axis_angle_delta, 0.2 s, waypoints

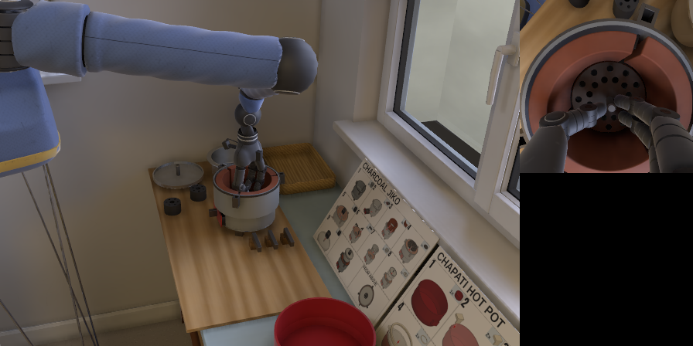R 715 -84 897, 2 5 -100, 90 43 4, 16, tips 0 -11 173, 15 22 176, -15 32 179. Camera -96 -1410 1847, 47 73 -50, 84 -54 1

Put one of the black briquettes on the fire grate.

position: -0.1 -0.2 2.4; gripper: 1.3; thumb: 0.0 0.0 0.0; index: 0.0 0.0 0.0; middle: 0.0 -0.6 0.0
